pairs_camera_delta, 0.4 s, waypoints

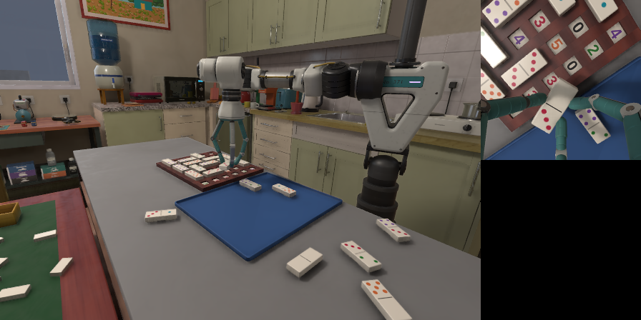R -31 9 816, -2 95 30, 91 14 -38, 29, tips 0 -28 200, 13 10 198, -15 10 198. Base. Camera 330, 2 -95 -30

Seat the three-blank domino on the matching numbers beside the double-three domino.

position x=+3 y=+6 z=+37 rotation rx=-0.3 ry=+18.6 rz=+5.9 grip=-15 thumb thumb_x=+0 thumb_y=+17 thumb_z=-4 index index_x=-4 index_y=-14 index_z=-4 middle middle_x=+0 middle_y=-11 middle_z=-2
